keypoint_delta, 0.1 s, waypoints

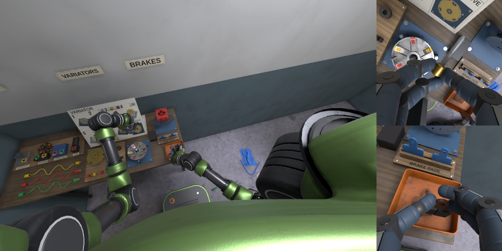R -82 838 308, -20 66 72, 83 -28 48, 7, tips 0 -12 145, 12 7 144, -12 16 147. L -335 710 382, -4 99 13, 72 -7 69, 0, tips 0 9 145, 12 -12 148, -12 -1 144. Base. Camera 952, 0 87 50, 100 0 0

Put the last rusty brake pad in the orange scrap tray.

R501503497507499503496503496t500505498i500500500m500490497 L500500500t500490495i500516492m500502499 B500500500
